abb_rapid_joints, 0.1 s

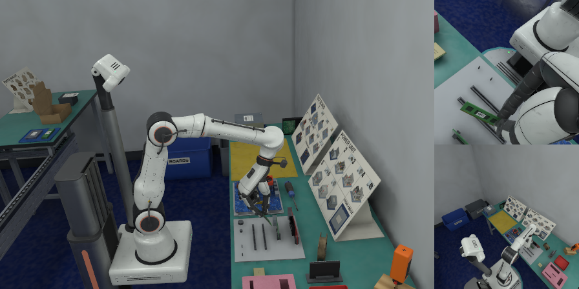R joints -14 10 102 -44 112 145, 490 43 108, 25 -8 -96, -93 -28 -22, 0, tips 22 57 176, 24 75 178, 9 64 89, -15 61 79, -31 60 72. Torso joints 429. Base. Camera 431 -1176 1048, -6 89 -46, 100 3 -9
MoveAbsJ [-13.8,10.4,101.5,-44.5,112.3,145.5], vmax, fine, tool0;
g_MoveTo 0.0;
Set_thumb [21.5,56.7,175.7];
Set_index [23.5,74.8,177.6];
Set_middle [9.4,63.8,89.3];
Set_ring [-14.5,60.5,79.3];
Set_little [-31.1,59.7,71.9];
Set_torso [429.0];
Set_base [0.0,0.0,0.0];

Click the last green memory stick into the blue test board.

MoveAbsJ [-23.8,2.6,109.3,-50.8,103.6,152.7], vmax, fine, tool0;
Set_thumb [22.5,67.1,172.2];
Set_index [25.4,63.9,173.5];
Set_middle [9.4,63.9,89.8];
Set_ring [-14.9,61.1,79.0];
Set_little [-30.2,59.0,72.8];
Set_base [0.1,-0.2,0.0];
